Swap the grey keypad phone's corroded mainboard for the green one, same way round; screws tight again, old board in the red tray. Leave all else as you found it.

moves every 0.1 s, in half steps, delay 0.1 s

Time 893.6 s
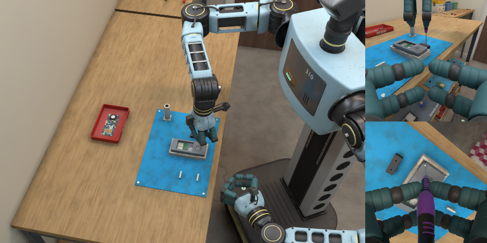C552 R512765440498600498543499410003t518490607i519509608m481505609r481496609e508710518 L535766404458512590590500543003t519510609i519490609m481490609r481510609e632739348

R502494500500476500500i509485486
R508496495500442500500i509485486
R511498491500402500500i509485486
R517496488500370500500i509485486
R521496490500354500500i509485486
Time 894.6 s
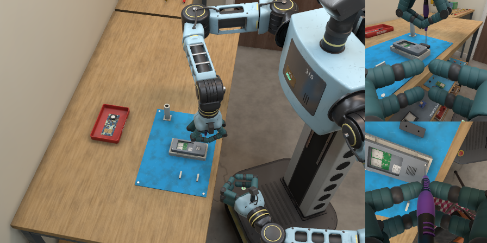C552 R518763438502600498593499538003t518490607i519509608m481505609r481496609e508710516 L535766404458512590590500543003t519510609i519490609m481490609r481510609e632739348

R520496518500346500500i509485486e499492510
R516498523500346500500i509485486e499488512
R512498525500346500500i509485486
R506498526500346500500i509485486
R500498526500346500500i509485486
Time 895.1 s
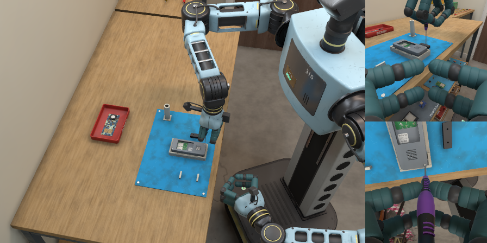C552 R521763442502600501511499599003t518490607i519509608m481505609r481496609e508708518 L535766404458512590590500543003t519510609i519490609m481490609r481510609e632739348

R494500525500346500500i509485486
R490500523500346500500i509485486
R486500521500346500500i509485486
R484498520500346500500i509485486
R479498514500346500500i509485486
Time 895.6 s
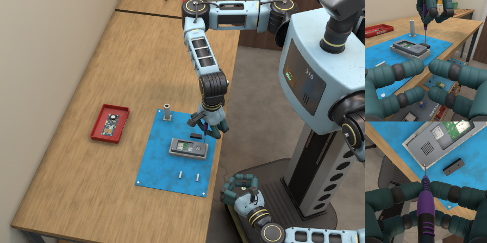C552 R518763447500600503418499558003t518490607i519509608m481505609r481496609e508707521 L535766404458512590590500543003t519510609i519490609m481490609r481510609e632739348

R477500510500346500500i509485486
R476500504500346500500i509485486
R478500498500346500500i509485486
R479498494500346500500i509485486
R481498488500346500500i509485486
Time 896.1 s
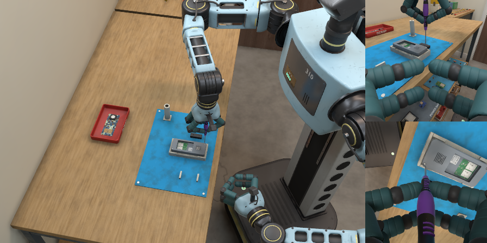C552 R514763447498600502410499456003t518490607i519509608m481505609r481496609e508707522 L535766404458512590590500543003t519510609i519490609m481490609r481510609e632739348

R485498485500344500500i509485486
R488500481500346500500i509485486
R493500485500380500500i509485486
R497500492500426500500i509485486
Ri509485486
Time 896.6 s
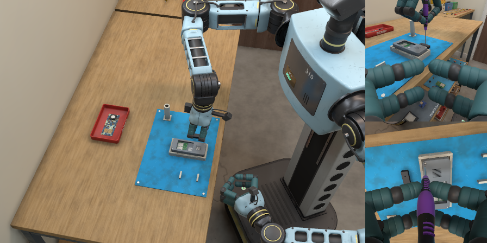C552 R511763443497600500481499402003t518490607i519509608m481505609r481496609e508707520 L535766404458512590590500543003t519510609i519490609m481490609r481510609e632739348

Ri509485486
Ri509485486
Ri509485486
Ri509485486
R502504500i509485486
R504508500i509485486
R504510500i509485486
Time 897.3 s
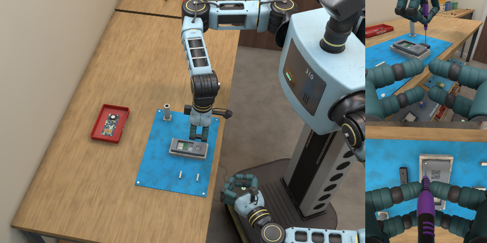C552 R511764443497600500486499401003t518490607i519509608m481505609r481496609e508707520 L535766404458512590590500543003t519510609i519490609m481490609r481510609e632739348

R504508502i509485486
R502506502i509485486
R502506502498498500500i509485486
R500506502i509485486
Ri509485486
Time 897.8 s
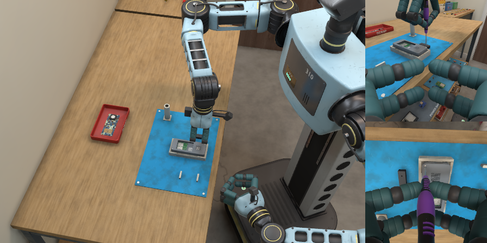C552 R511765443497600499486499401003t518490607i519509608m481505609r481496609e508708520 L535766404458512590590500543003t519510609i519490609m481490609r481510609e632739348

R500502504500500500500i509485486
Ri509485486
Ri509485486
Ri509485486
Ri509485486
Ri509485486
Ri509485486
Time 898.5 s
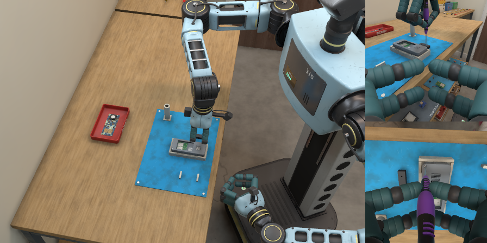C552 R511766443498600499486499401003t518490607i519509608m481505609r481496609e508708520 L535766404458512590590500543003t519510609i519490609m481490609r481510609e632739348

Ri509485486
R502502504500512500500i509485486
R505502510500554500500i509485486e500494500
R508502517500600500500i509485486
R512502521500636500500i509485486
R516502521500652500500i509485486
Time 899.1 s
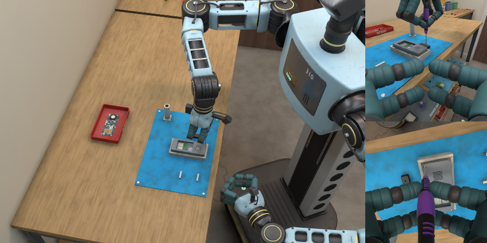C552 R512766445498600500447499415003t518490607i519509608m481505609r481496609e508708521 L535766404458512590590500543003t519510609i519490609m481490609r481510609e632739348

R520502518502656500500i509485486
R523502514502658500500i509485486
R525502510502658500500i509485486
R526502504500660500500i509485486
R526502498500660500500i509485486
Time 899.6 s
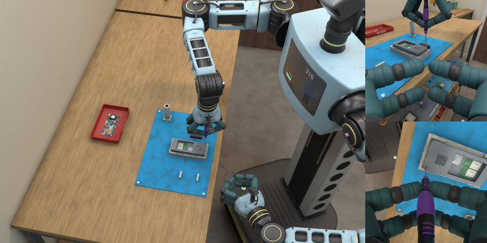C552 R516766447499600502400499507003t518490607i519509608m481505609r481496609e508709522 L535766404458512590590500543003t519510609i519490609m481490609r481510609e632739348

R526502494500660500500i509485486
R523502488500658500500i509485486
R519502484500658498500i509485486e500504480
R514502481500658498500i509485486
R508502479500660498500i509485486
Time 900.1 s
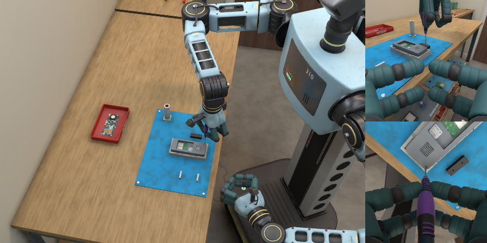C552 R520766444502600501461500592003t518490607i519509608m481505609r481496609e508710520 L535766404458512590590500543003t519510609i519490609m481490609r481510609e631739348

R504502478500660500500i509485486
R498502478500660500500i509485486
R494502478500658498500i509485486
R488502481500658498500i509485486
R483502485500658498500i509485486
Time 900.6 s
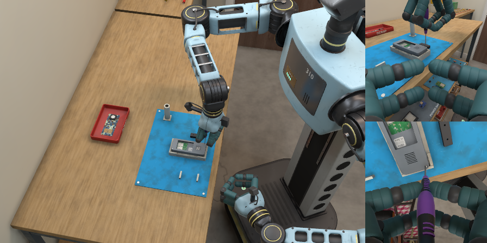C552 R520766440502600499564500577003t518490607i519509608m481505609r481496609e508712516 L535766404458512590590500543003t519510609i519490609m481490609r481510609e631739349

R481502490500658500500i509485486
R477502494500660500500i509485486
R478502500500660500500i509485486e500502500
R476502506500660500500i509485486
R477502510500658500500i509485486
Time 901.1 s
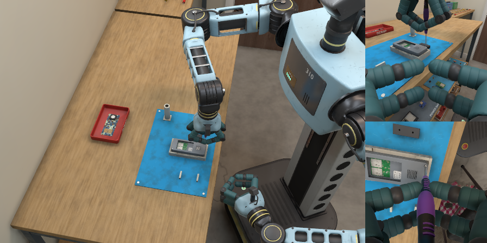C552 R515766438500600498598499478003t518490607i519509608m481505609r481496609e508713516 L535766404458512590590500543003t519510609i519490609m481490609r481510609e632739348

R479502516500658500500i509485486
R483502518498648500500i509485486
R489502515498606500500i509485486
R495502510500560500500i509485486
Ri509485486
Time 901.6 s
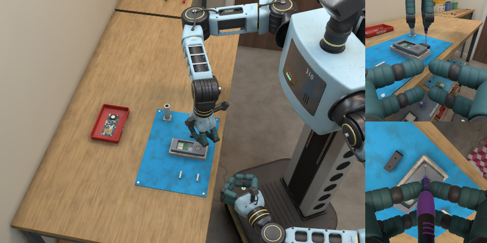C552 R512766440498600498546499411003t518490607i519509608m481505609r481496609e508714518 L535766404458512590590500543003t519510609i519490609m481490609r481510609e632739348

Ri509485486
Ri509485486
Ri509485486
Ri509485486
Ri509485486
Ri509485486
Ri509485486
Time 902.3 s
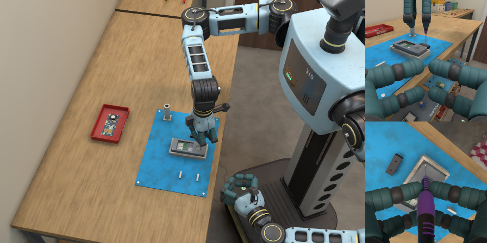C552 R512766440498600498543499410003t518490607i519509608m481505609r481496609e508714518 L535766404458512590590500543003t519510609i519490609m481490609r481510609e632739348

Ri509485486
Ri509485486
R502496502i509485486
R502490502498496500500i509485486
R502488500498484500500i509485486
R504490498498464500500i509485486
R509494493500426500500i509485486
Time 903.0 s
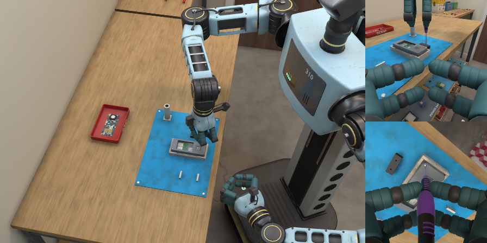C552 R512764440498600498547499412003t518490607i519509608m481505609r481496609e508713518 L534766404458512590590500543003t519510609i519490609m481490609r481510609e632739348

R515496489500388502500i509485486
R519498488500362502500i509485486
R521496492500350500500i509485486
R524496496500348500500i509485486
R524496502500346500500i509485486
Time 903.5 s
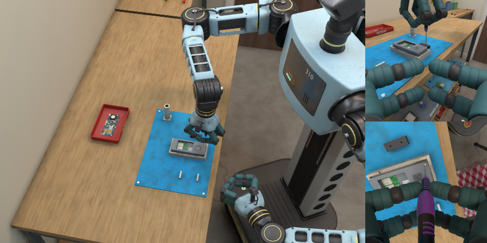C552 R515764438500600497596499473003t518490607i519509608m481505609r481496609e508712516 L535766404458512590590500543003t519510609i519490609m481490609r481510609e632739348

R525496506498346500500i509485486
R523496512498346500500i509485486
R520496516500346500500i509485486
R518496520500346500500i509485486
R514498523500346500500i509485486
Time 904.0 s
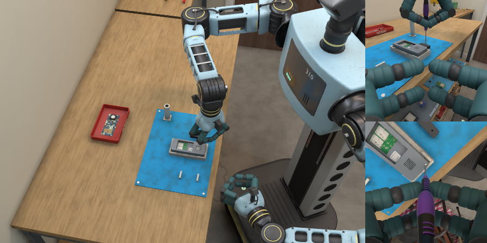C552 R519763439502600499570499571003t518490607i519509608m481505609r481496609e508711516 L535766404458512590590500543003t519510609i519490609m481490609r481510609e632739348

R510498525500346500500i509485486
R502500526500346500500i509485486
R498500526500346500500i509485486
R494500525500346500500i509485486
R490498523500346500500i509485486e500488518
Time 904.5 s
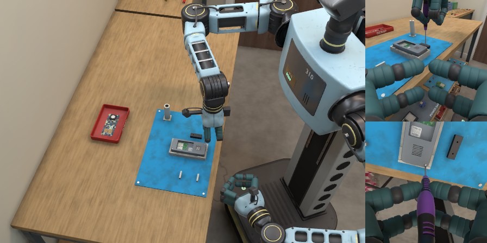C552 R520763444502600502471499596003t518490607i519509608m481505609r481496609e508710519 L535766404458512590590500543003t519510609i519490609m481490609r481510609e632739348

R484498520500346500500i509485486e500488518
R481498516500346500500i509485486e499486516
R479500512500346500500i509485486
R477500508500346500500i509485486
R476498502500346500500i509485486
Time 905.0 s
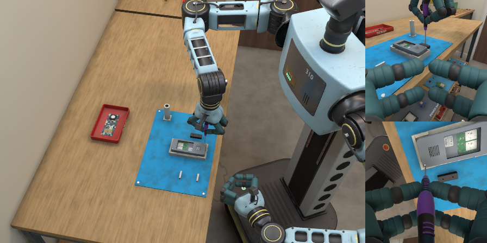C552 R517763447499600503402499520003t518490607i519509608m481505609r481496609e508708522 L535766404458512590590500543003t519510609i519490609m481490609r481510609e632739348

R478498496500344500500i509485486
R479498492500344500500i509485486
R483500487500346500500i509485486
R486500483500346500500i509485486
R490500483498356500500i509485486
